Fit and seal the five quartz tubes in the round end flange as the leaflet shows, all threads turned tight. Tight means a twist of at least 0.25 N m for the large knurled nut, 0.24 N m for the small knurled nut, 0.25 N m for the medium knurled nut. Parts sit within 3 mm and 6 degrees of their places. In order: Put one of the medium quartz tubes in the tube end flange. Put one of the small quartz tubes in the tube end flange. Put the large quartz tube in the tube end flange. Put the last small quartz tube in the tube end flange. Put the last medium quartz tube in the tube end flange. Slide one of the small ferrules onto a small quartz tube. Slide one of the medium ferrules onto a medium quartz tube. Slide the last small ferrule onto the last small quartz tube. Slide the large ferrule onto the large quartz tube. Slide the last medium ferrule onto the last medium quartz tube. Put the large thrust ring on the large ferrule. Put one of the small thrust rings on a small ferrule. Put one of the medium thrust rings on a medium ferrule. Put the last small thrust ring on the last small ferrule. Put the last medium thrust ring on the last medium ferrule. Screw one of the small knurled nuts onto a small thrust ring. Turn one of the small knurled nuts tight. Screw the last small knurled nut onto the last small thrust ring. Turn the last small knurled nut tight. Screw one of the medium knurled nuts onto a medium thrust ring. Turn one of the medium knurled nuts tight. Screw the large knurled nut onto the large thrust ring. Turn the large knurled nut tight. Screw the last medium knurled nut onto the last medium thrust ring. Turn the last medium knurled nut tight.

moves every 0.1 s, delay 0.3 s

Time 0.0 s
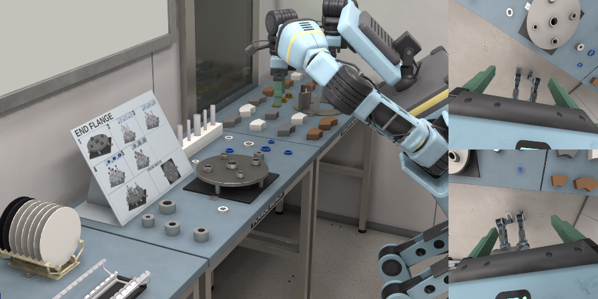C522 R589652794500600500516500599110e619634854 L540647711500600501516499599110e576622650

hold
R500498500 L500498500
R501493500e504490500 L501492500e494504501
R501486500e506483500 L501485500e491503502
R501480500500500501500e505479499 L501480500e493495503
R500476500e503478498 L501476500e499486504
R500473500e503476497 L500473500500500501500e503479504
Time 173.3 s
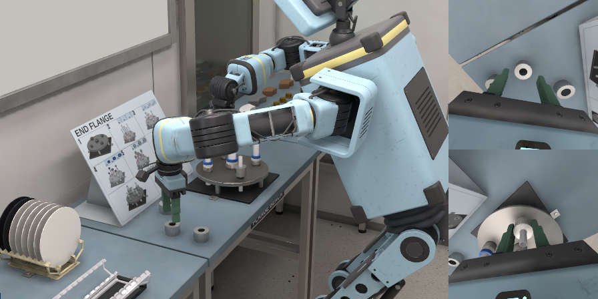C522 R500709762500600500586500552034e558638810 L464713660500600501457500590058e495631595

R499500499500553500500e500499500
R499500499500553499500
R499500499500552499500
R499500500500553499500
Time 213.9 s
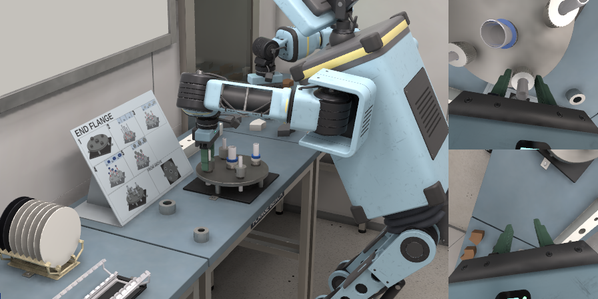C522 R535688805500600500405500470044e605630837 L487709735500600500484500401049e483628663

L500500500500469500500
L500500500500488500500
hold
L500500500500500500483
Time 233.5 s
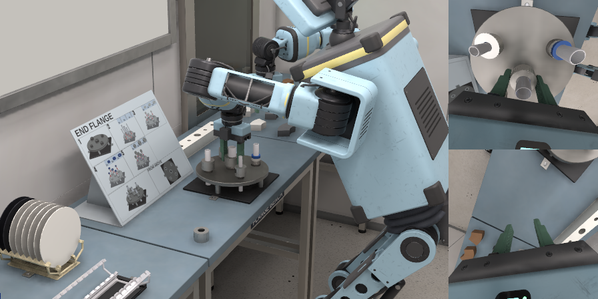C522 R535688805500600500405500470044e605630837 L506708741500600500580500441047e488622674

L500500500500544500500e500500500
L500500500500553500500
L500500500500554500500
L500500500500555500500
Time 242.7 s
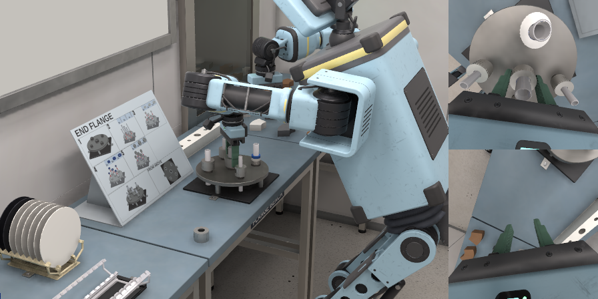C522 R535688805500600500405500470044e605631837 L506709741500600500480500598047e486629671

L500500500500554500500
L500500500500554500500e500499500
L500500500500554500500
L500500500500554500500
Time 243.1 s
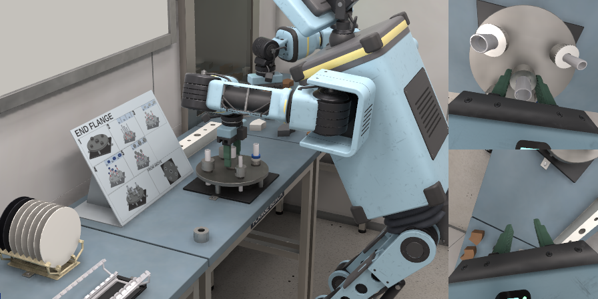C522 R535688805500600500405500470044e605631837 L506709741500600500556500583047e486630671

L500500500500550500500
L500500500500531500500
L500500500500511500500
hold
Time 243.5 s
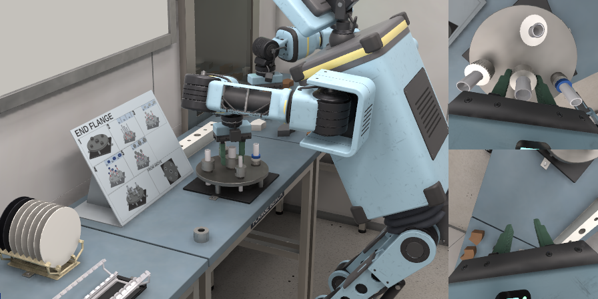C522 R535688805500600500405500470044e605631837 L506709741500600500599500516047e486631671

hold
L500500500500500500510
L500500500500500500508
hold
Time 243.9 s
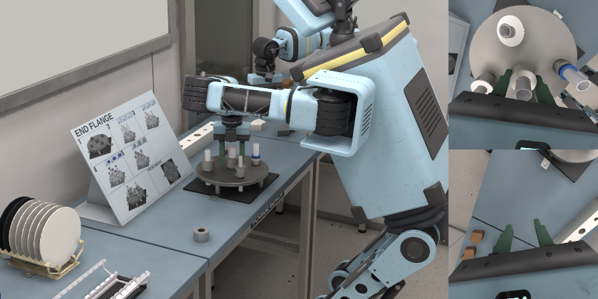C522 R535688805500600500405500470044e605631837 L506709741500600500599500488047e486631671

hold
L500500500500488500500
L500500500500467500500e501496502
L500500500500452500500
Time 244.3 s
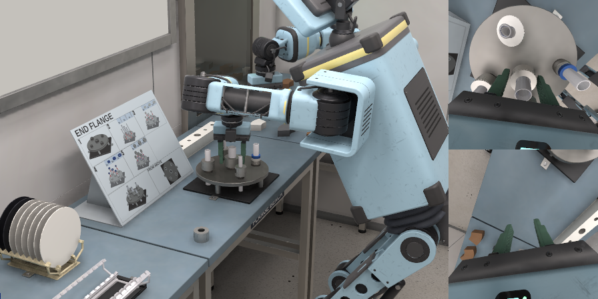C522 R535688805500600500405500470044e605631837 L506709741500600500599500488055e485631671

L500499501500446500500
L500500500500446500500
L500500500500446500500
L500500500500446500500e501496502
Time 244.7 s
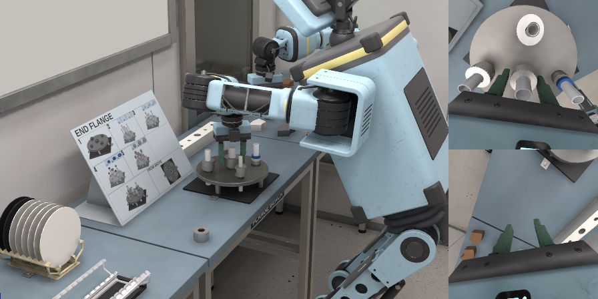C522 R535688805500600500405500470044e605630837 L506709741500600500596500530055e486630671

L500500500500447500500
L500500500500447500500
L500500500500447500500
L500500500500447500500
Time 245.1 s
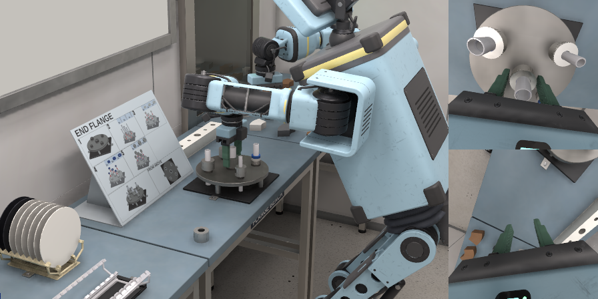C522 R535688805500600500405500470044e605630837 L506709741500600500544500590055e486630672

L500500500500446500500e501495502
L500500500500446500500
L500499500500446501500
L500500500500446500500
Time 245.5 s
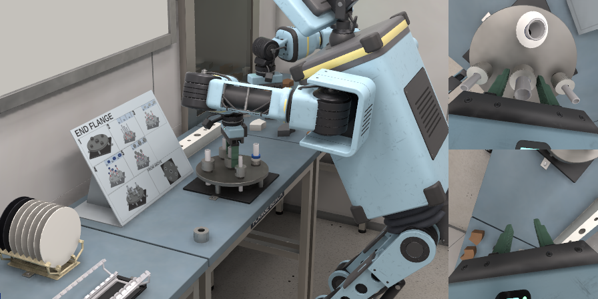C522 R535688805500600500405500470044e605630837 L506709741500600500467500594055e486629672

L500500500500446500500
L500500500500446500500e501496502
L500500500500446500500
L500500500500446500500
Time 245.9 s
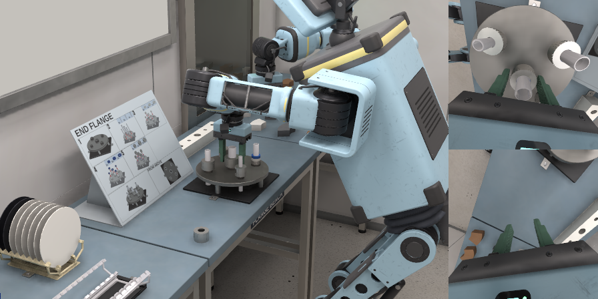C522 R535688805500600500405500470044e605630837 L506709741500600500409500541055e486628672

L500500500500447501500
L500500500500446501500
L500500500500447500500e501495501
L500500500500446500500
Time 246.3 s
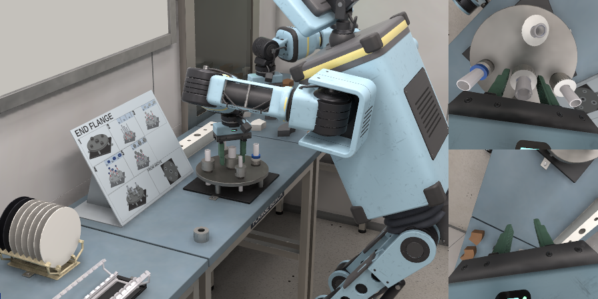C522 R535688805500600500405500470044e605631837 L506709741500600500407500462055e486627672

L500500500500447500500
L500501500500447500500
L500500500500446500500e501495501
L500500500500458500500
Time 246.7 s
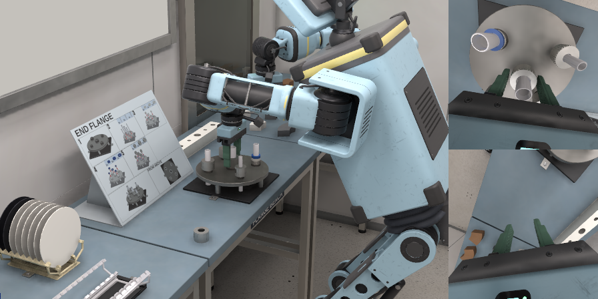C522 R535688805500600500405500470044e605630837 L506709741500600500463500407055e487625673

L500499500500480500500
L500500500500495500500
hold
L500500500500500500485
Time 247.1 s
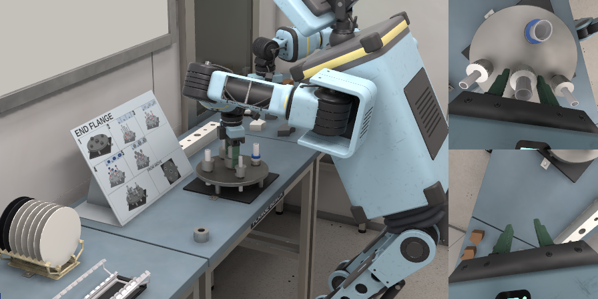C522 R535688805500600500405500470044e605631837 L506709741500600500535500406055e487624673

hold
L500500500
hold
L500500500500512500492
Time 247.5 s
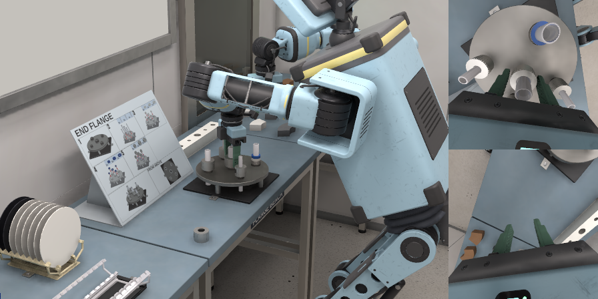C522 R535688805500600500405500470044e605630837 L506709741500600500540500408048e487624673

L500500500500533500500
L500500500500548500500
L500500500500553500500
L500500500500553500500e500500500
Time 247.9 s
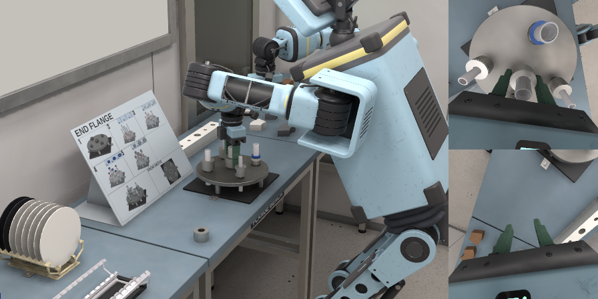C522 R535688805500600500405500470044e605630837 L506709741500600500533500406047e487624673

L500500500500553500500
L500500500500553500500
L500500500500553500500
L500500500500554500500
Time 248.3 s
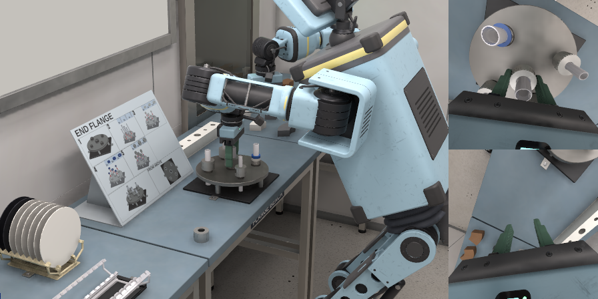C522 R535688805500600500405500470044e605630837 L506709741500600500460500408047e487626673

L500500500500553500500
L500500500500553500500e500500500
L500500500500553500500
L500500500500553500500
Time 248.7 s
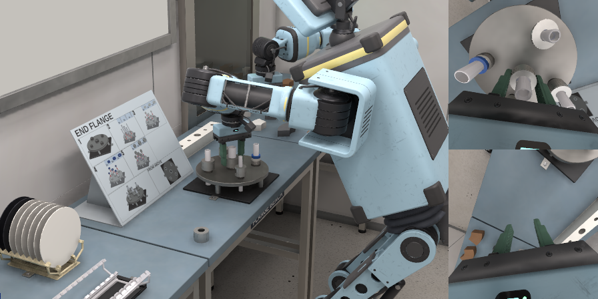C522 R535688805500600500405500470044e605630837 L506709741500600500407500464047e486627672

L500500500500553500500
L500500500499553500500
L500500500499553500500
L500500500500554500500e500499500
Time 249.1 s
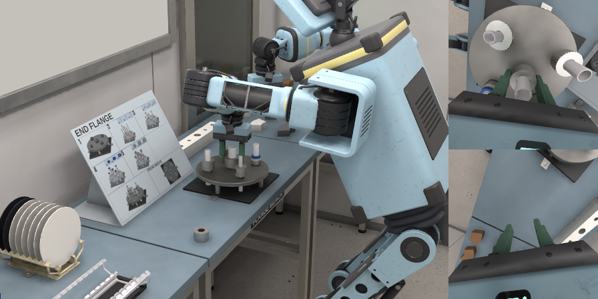C522 R535688805500600500405500470044e605630837 L506709741500600500409500541047e486628672

L500500500500553500500
L500500500499553500500
L500500500499553500500
L500500500499550500500
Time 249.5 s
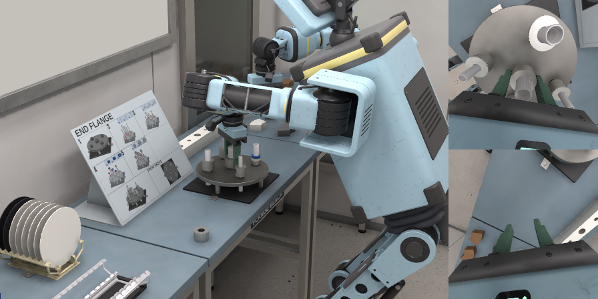C522 R535688805500600500405500470044e605631837 L506709741500600500466500594047e486629672

L500500500499545500500
L500500500499542500500e501497502
L500500500499541500500
L500500500500541500500
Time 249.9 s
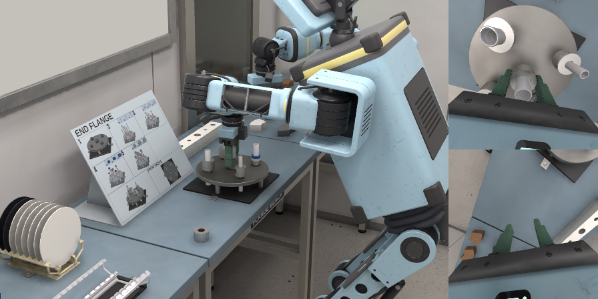C522 R535688805500600500405500470044e605631837 L506709741500600501541500591047e486630671

L500500500500541500504
L500500500500533500500
L500500500500517500500
L500500500500505500500
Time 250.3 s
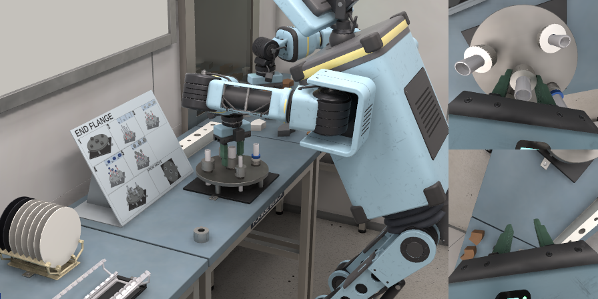C522 R535688805500600500405500470044e605630837 L506709741500600500585500552047e486630671

hold
hold
hold
hold
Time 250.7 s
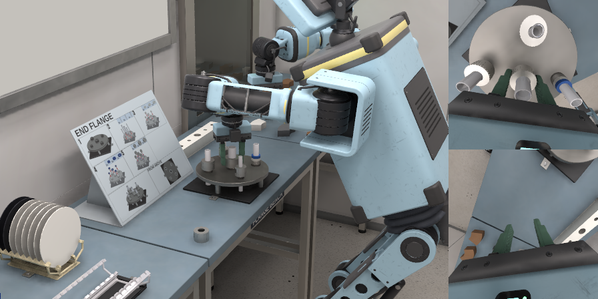C522 R535688805500600500405500470044e605630837 L506709741500600500597500525047e486631671

L500500500500501500510
L500500500500501500508
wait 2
L500496500500496500500
L500488500500488500500
L500478500500483500500
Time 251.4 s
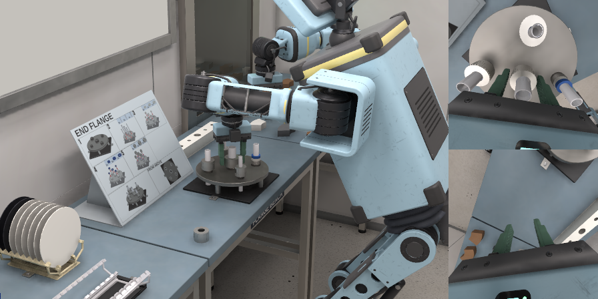C522 R535688805500600500405500470044e605630837 L506709741500600500597500525055e486631671

L500468500500482500500
L499463498500481500500
L498466493499481500500e500477491
L496475484499481500503e498480484
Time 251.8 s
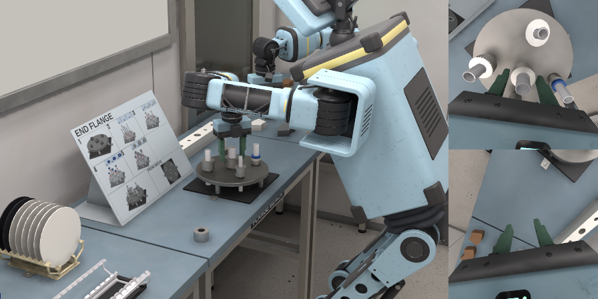C522 R535688805500600500405500470044e605630837 L506704741500600500592500539055e486628671

L493486471500481500500e494486470
L490495461500481500500
L489503456500482500500
L489508454500482500500
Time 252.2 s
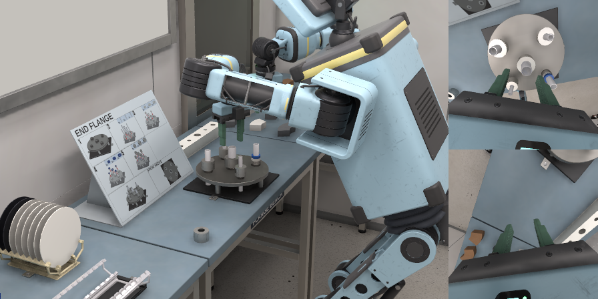C522 R535688805500600500405500470044e605631837 L505690738500600500577500563056e485619666

L489510455500481500500
L489512455500481500500e499503456
L489513455499481500500e501504456
L489513455499481500500e504505455
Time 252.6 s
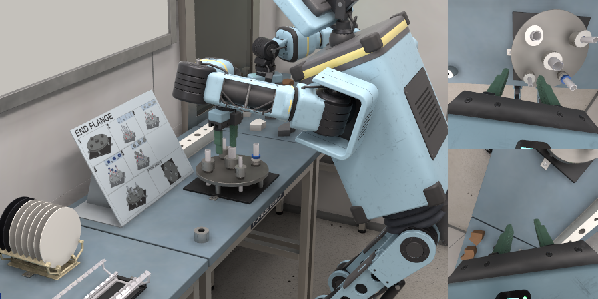C522 R535688805500600500405500470044e605631837 L501691720500600500557500582058e482617648

L490514455500481499500e507508454
L490513456500482500500e510509454
L489514456499482500500e512509455
L489514456499482500500
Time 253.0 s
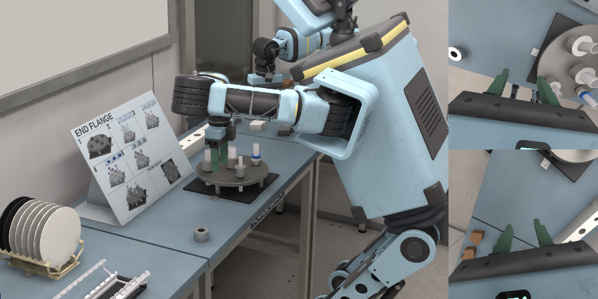C522 R535688805500600500405500470044e605631837 L496696700500600500531500595058e483620628

L489515456500481500500
L489515456500481500500
L489515455500481500500
L490514457499482500500e525510464
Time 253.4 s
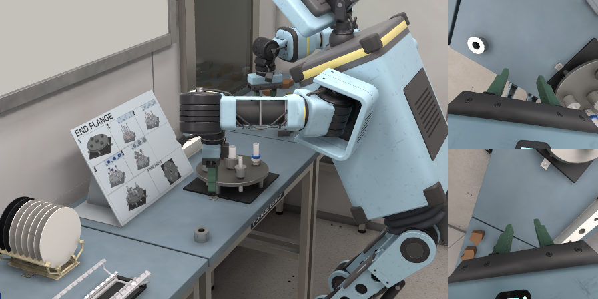C522 R535688805500600500405500470044e605631837 L491702681500600500503500600058e488624608

L491513460499482500500e525509468
L492512467500483501500e522507475
L494512477500487500500
L496507488500492500500
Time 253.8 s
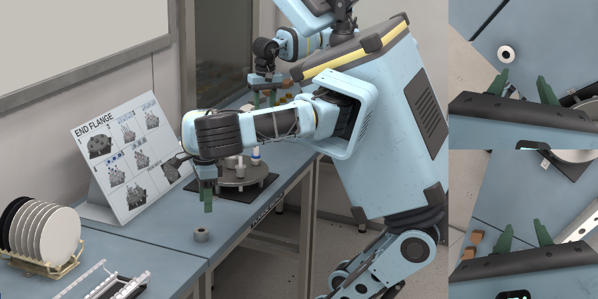C522 R535688805500600500405500470044e605631837 L487709662501600500475500597058e499630590

hold
hold
hold
L500500500
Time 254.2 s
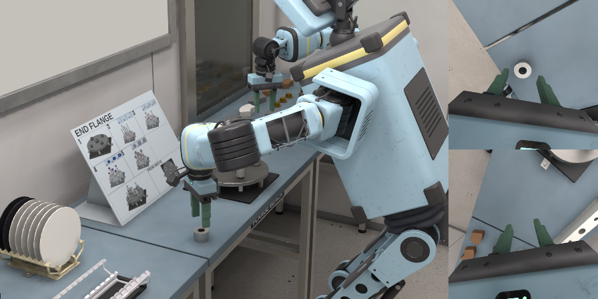C522 R535688805500600500405500470044e605630837 L484713651500600501456500590058e506632582

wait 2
L501506500
L501512501
L500517501e496509505
L500520501
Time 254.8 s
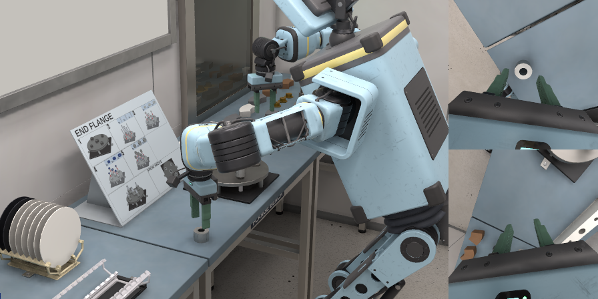C522 R535688805500600500405500470044e605630837 L484713651500600500456500590058e506632582

L500519500
L500514500
L500508500
hold
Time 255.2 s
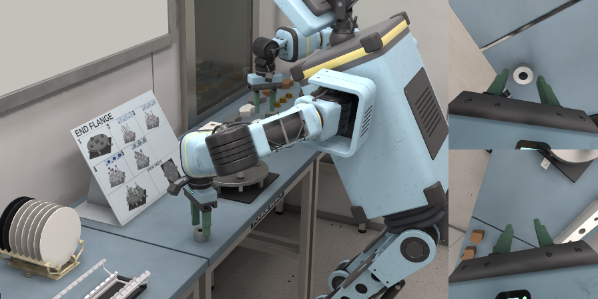C522 R535688805500600500405500470044e605630837 L484720651500600500456500590058e504635583

hold
L500500500500500500474
hold
hold
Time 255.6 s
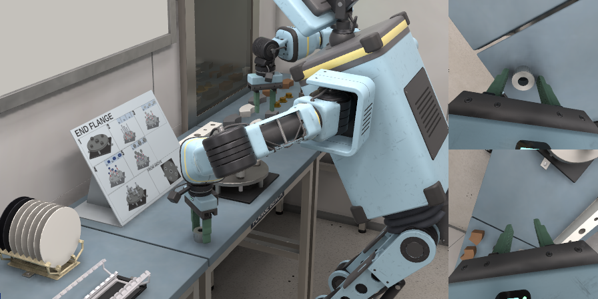C522 R535688805500600500405500470044e605630837 L484724651500600500456500590058e503636584

hold
hold
hold
L500499500500500500491
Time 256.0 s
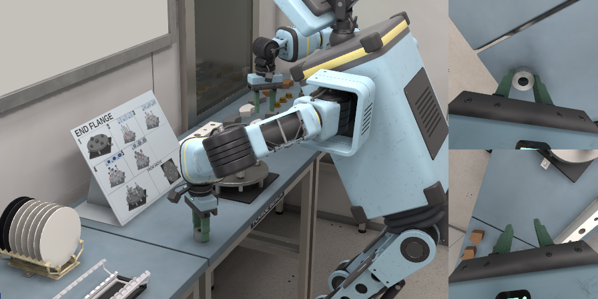C522 R535688805500600500405500470044e605630837 L484724651500600500456500590039e503636584

hold
hold
L500500500
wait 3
L500493501500492500500
L501486502500484500500
L504478508500481500500
L507473516500481500500
L510473526500481500500
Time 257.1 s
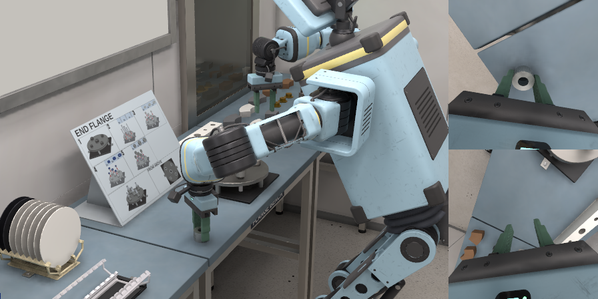C522 R535688805500600500405500470044e605630837 L484723651500600500452500588039e503636584

L513475532500481500500e481489523
L515478535499481500500
L515480535500481500500
L515482536500481500500
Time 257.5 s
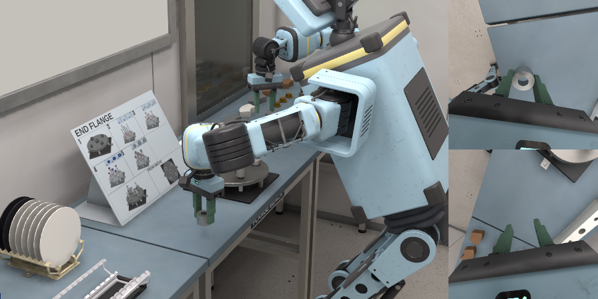C522 R535688805500600500405500470044e605630837 L487713658500600500429500570039e502634586

L516482537500481500500
L516483538500481500500e481490538
L515484537501481500500e484488538
L515484537501480500500e486487540
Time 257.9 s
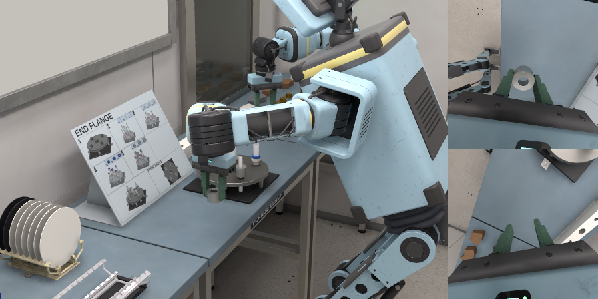C522 R535688805500600500405500470044e605631837 L494704673500600500412500548039e492629599

Re500501500 L516484537500480500500
L516483538500481500500
L516485539501481500500
L517490537500481500500
